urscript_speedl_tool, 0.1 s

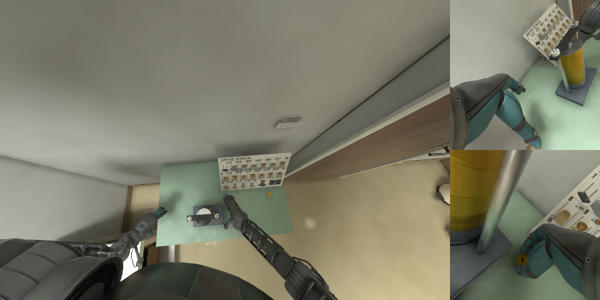R 20 1041 30, -1 100 -1, -41 0 91, 29, tips 15 25 125, 24 69 126, 6 70 125, -10 40 66. L -333 824 -64, 0 100 0, -40 0 -91, 96, tips 15 12 123, 24 -104 125, 6 -106 126, -10 -40 66. Base. Head 14 69. Camera 1847, 0 93 36, 100 0 0

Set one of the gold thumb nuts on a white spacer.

speedl(in_tool([0.000, 0.000, 0.000, 0.00, 0.00, 0.00]), a=5) # right
rq_move(195) # right
set_thumb([-0.001, 0.033, 0.002]) # right
set_index([-0.003, -0.041, 0.004]) # right
set_middle([0.000, -0.028, -0.001]) # right
set_ring([0.000, 0.000, 0.000]) # right
speedl(in_tool([0.000, 0.000, 0.000, 0.00, 0.00, 0.00]), a=5) # left
rq_move(0) # left
set_thumb([0.000, 0.000, 0.000]) # left
set_index([0.000, 0.000, 0.000]) # left
set_middle([0.000, 0.000, 0.000]) # left
set_ring([0.000, 0.000, 0.000]) # left
set_base([0.000, 0.000, 0.00])
set_head([0.00, 0.00])
